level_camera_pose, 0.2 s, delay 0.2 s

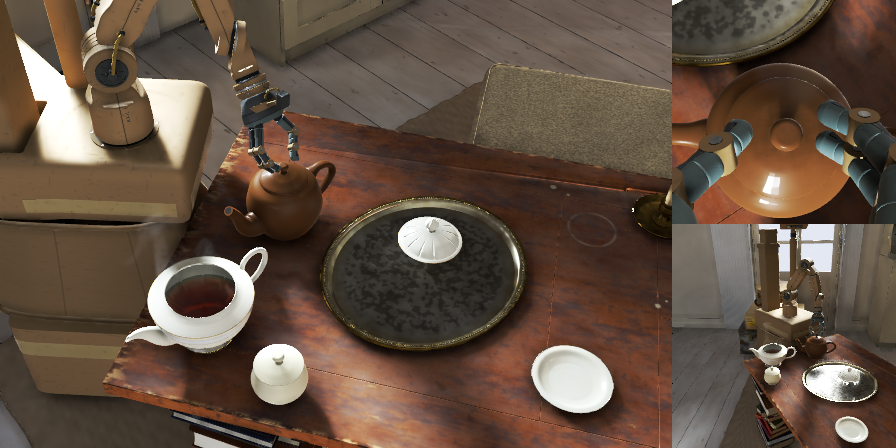R -80 962 1103, 39 79 -48, -70 -8 -71, 34, tips 0 -24 122, 10 24 123, -10 24 123. Camera 1543, 1 71 70, 100 -1 0
R480741526539579452430492429034t500500500i500500500m500500500

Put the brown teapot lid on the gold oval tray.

R480743526539579452430492429022t500507500i500493500m500493500
